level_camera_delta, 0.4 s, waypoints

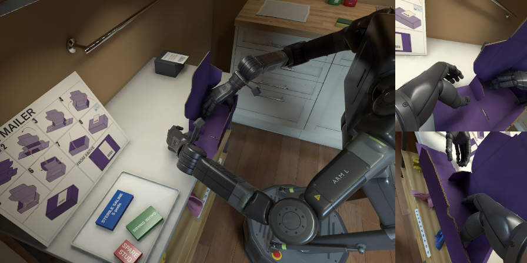R 100 703 818, -5 100 7, -94 -2 -33, 96, tips 15 -9 123, 21 102 125, 4 103 125, -13 103 122, -28 101 104. L -22 670 665, 37 56 74, 89 2 -46, 50, tips 15 -14 124, 21 -78 126, 4 -79 125, -12 -79 121, -28 -80 110. Base. Camera 1539, 1 70 71, 100 -2 0

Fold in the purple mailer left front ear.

R502508501500500498485t502504501i500500500m499496501r500499500l500500500 L558508441462523522499t500499500i500500500m500500500r500499500l500500500 B500500500
